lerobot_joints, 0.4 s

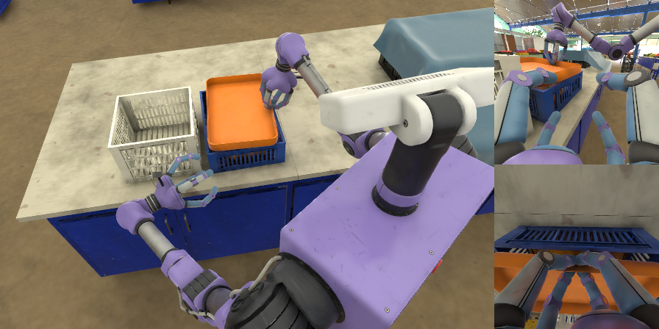R joints 39 24 82 87 -143 -45, 689 -405 996, 20 15 -97, -20 97 10, 4, tips 0 -13 176, 11 -3 176, -2 11 177, -12 0 177. L joints 31 1 55 137 -125 87, 612 1 971, -17 -98 6, -67 15 73, 106, tips 0 63 179, 63 0 179, 0 -63 179, -63 0 179. Camera -63 362 1854, 51 -42 -75, -68 -73 -5
{"right_j1.pos": 39.3, "right_j2.pos": 23.6, "right_j3.pos": 81.5, "right_j4.pos": 86.9, "right_j5.pos": -142.5, "right_j6.pos": -44.9, "right_grip.pos": 2, "right_thumb_x.pos": 0.0, "right_thumb_y.pos": -13.0, "right_thumb_z.pos": 175.5, "right_index_x.pos": 11.0, "right_index_y.pos": -2.7, "right_index_z.pos": 176.3, "right_middle_x.pos": -2.0, "right_middle_y.pos": 10.6, "right_middle_z.pos": 177.0, "right_ring_x.pos": -11.6, "right_ring_y.pos": 0.1, "right_ring_z.pos": 176.9, "left_j1.pos": 31.3, "left_j2.pos": 0.6, "left_j3.pos": 54.9, "left_j4.pos": 136.7, "left_j5.pos": -124.5, "left_j6.pos": 87.1, "left_grip.pos": 54, "left_thumb_x.pos": 0.0, "left_thumb_y.pos": 62.9, "left_thumb_z.pos": 178.6, "left_index_x.pos": 62.7, "left_index_y.pos": 0.1, "left_index_z.pos": 178.8, "left_middle_x.pos": 0.2, "left_middle_y.pos": -63.1, "left_middle_z.pos": 179.2, "left_ring_x.pos": -62.6, "left_ring_y.pos": 0.1, "left_ring_z.pos": 178.9}

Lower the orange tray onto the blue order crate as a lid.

{"right_j1.pos": 39.2, "right_j2.pos": 23.8, "right_j3.pos": 81.6, "right_j4.pos": 86.8, "right_j5.pos": -141.5, "right_j6.pos": -45.8, "right_grip.pos": 0, "right_thumb_x.pos": -3.0, "right_thumb_y.pos": 2.0, "right_thumb_z.pos": 166.5, "right_index_x.pos": -18.7, "right_index_y.pos": 15.9, "right_index_z.pos": 152.4, "right_middle_x.pos": -0.4, "right_middle_y.pos": -26.2, "right_middle_z.pos": 146.7, "right_ring_x.pos": 21.0, "right_ring_y.pos": -4.5, "right_ring_z.pos": 150.7, "left_j1.pos": 31.2, "left_j2.pos": 0.6, "left_j3.pos": 54.9, "left_j4.pos": 136.7, "left_j5.pos": -124.5, "left_j6.pos": 87.1, "left_grip.pos": 54, "left_thumb_x.pos": 0.0, "left_thumb_y.pos": 62.7, "left_thumb_z.pos": 178.6, "left_index_x.pos": 63.1, "left_index_y.pos": 0.3, "left_index_z.pos": 179.0, "left_middle_x.pos": 0.0, "left_middle_y.pos": -62.7, "left_middle_z.pos": 179.1, "left_ring_x.pos": -62.6, "left_ring_y.pos": 0.2, "left_ring_z.pos": 178.9}
